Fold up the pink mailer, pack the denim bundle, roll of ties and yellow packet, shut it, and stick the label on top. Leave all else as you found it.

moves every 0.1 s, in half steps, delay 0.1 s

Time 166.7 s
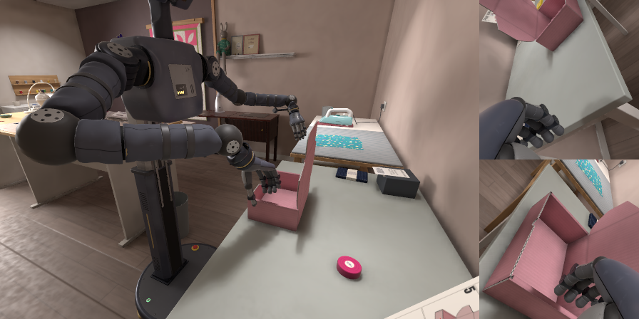C521 R514580384522597489556497583060t514509624i521584625m504584625r487584621l472587609e424521335 L583582545526596489515507599060t515491624i521416625m504416625r487415622l472413609e499530578

R498500495 B500500433
L499500497500502500500 B500500434
L500500500 B500500441
B500500454
R501500503 B500500469
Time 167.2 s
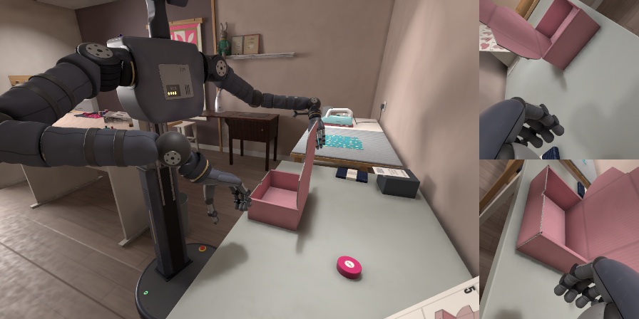C521 R492580365519597484574497568060t514509624i521584625m504584625r487584621l472587609e392521339 L596582505522596483538507592060t515491624i521416625m504416625r487415622l472413609e522530557

L501500504 B501500487
R503500503 L500500506500498500500 B510500498
B524500502
R505502498502500501500 B534500501
B534500500
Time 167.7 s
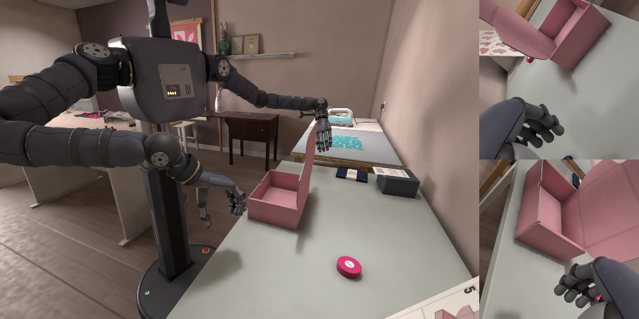C521 R492579360519597483576497565060t514509624i521584625m504584625r487584621l472587609e389521338 L601581496522596482541507591060t515491624i521416625m504416625r487415622l472413609e529530549

B524500500
B510500496
B501500483
B498500465
L490494503 B498500449
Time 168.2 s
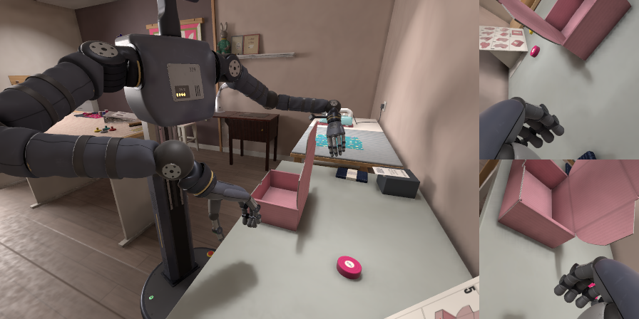C521 R496580351517597484578497562060t514509624i521584625m504584625r487584621l472587609e394521332 L609583485521596482543507590060t515491624i521416625m504416625r487415622l472413609e538530541

R501504492 L502502488 B499500443
B501500446
B501500458
B500500477
L498496512
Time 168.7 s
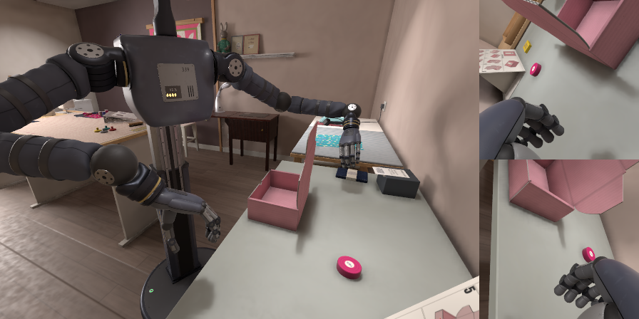C521 R475580341514597481588496547060t514509624i521584625m504584625r487584621l472587609e370521341 L610583451518596479559507581060t515491624i521416625m504416625r487415622l472413609e551530520

R502498505
hold
hold
hold
hold
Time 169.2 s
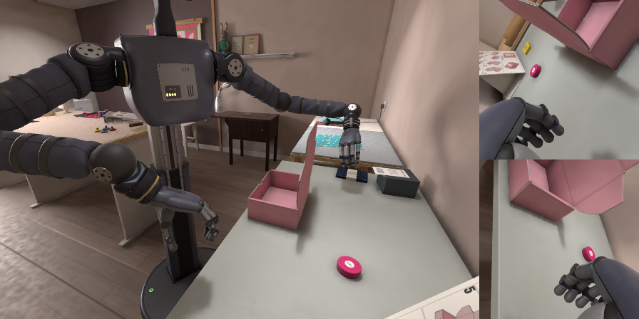C521 R475580342514597481588496547060t514509624i521584625m504584625r487584621l472587609e369521342 L610582452518596479559507581060t515491624i521416625m504416625r487415622l472413609e552530519

hold
L499500502
hold
hold
hold
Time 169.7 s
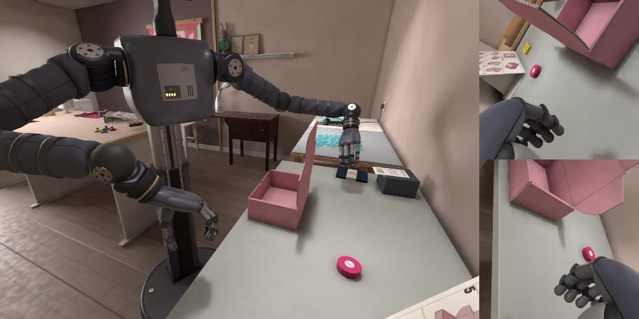C521 R475580342514597481588496547060t514509624i521584625m504584625r487584621l472587609e370521342 L610582453518596479559507581060t515491624i521416625m504416625r487415622l472413609e552530519

Lt500507501i500491499m500496500
Lt500522499i500476494m500483498r500491499l500496499
Lt500535491i500468490m500469492r500478495l499486495
Lt499535484i500470487m500463485r500465489l498476488
Lt499524484i500477487m500475488r500467485l498471479
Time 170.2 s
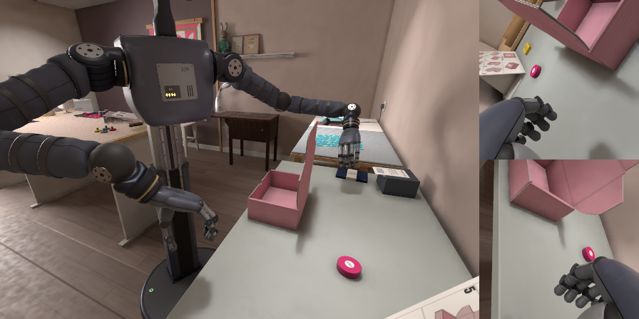C521 R475580342514597481588496547060t514509624i521584625m504584625r487584621l472587609e369521342 L610582453518596479559507580096t515519620i521387618m504391620r487399619l472403606e552530519

Lm500485491r501480489l499479483
Lt501505495r500489492
Lt501501498r500495497
Ll499496495
L499500497500496500500
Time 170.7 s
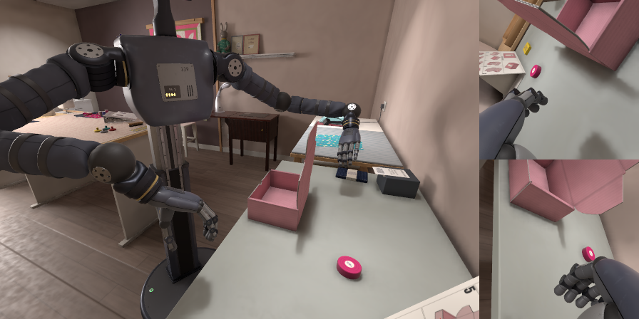C521 R475580342514597481588496547060t514509624i521584625m504584625r487584621l472587609e369521342 L610582453518596479559507580096t515536607i521370607m504370609r487369605l470378587e552530519

L494498494501488503500e490514503
L489494490502478505500e479526505
L488486492502466507500e470536508
L492478497502456507500e461538514
L495474507501450504500e456540517
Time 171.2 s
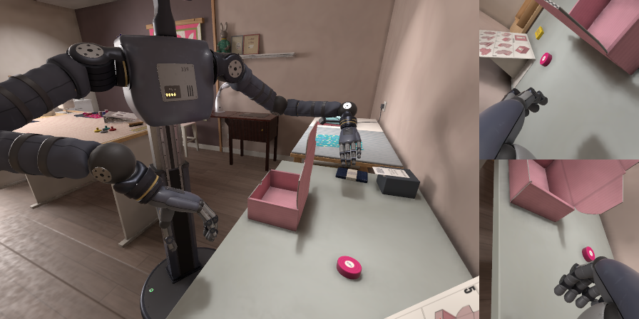C521 R475580342514597481588496547060t514509624i521584625m504584625r487584621l472587609e369521342 L608580451518597485537508592096t515536606i521370607m504370609r487369605l469375583e546537521

L500470517499448504500e454536518
L502472524497452503500e459528515
L505476523496464501500e468520512
L504486514498478499500
hold
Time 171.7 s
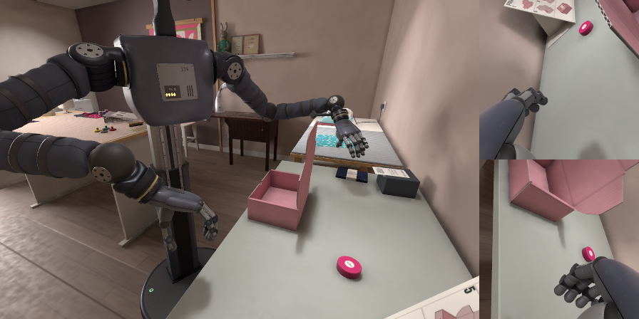C521 R474580342514597481588496547060t514509624i521584625m504584625r487584621l472587609e369521342 L608573456521597489503511599096t515536606i521370607m504370609r487369605l469375583e537543524

L500500500
hold
hold
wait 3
L498498499
hold
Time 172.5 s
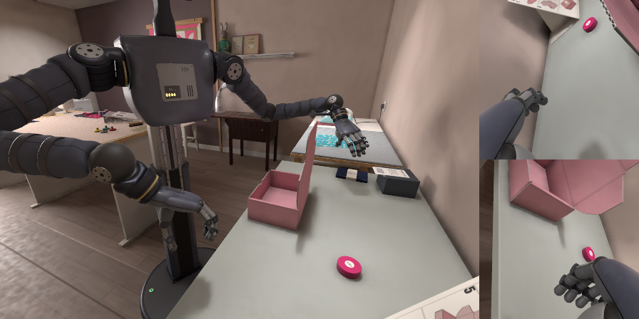C521 R475580342514597481588496547060t514509624i521584625m504584625r487584621l472587609e369521342 L608573456521597490501510599096t515536606i521370607m504370609r487369605l469375583e536543525

hold
L500498500499498502500t500499501i500502502m500501501r500502501l500501501
L502486501499484502500t500492507i500511509m500509508r500510508l502507509
L504474501499470502500t500488510i500513510m500512510r500513510l502510510
L501468503499464502500t500489508i500508505m500506504r500507506l502508509
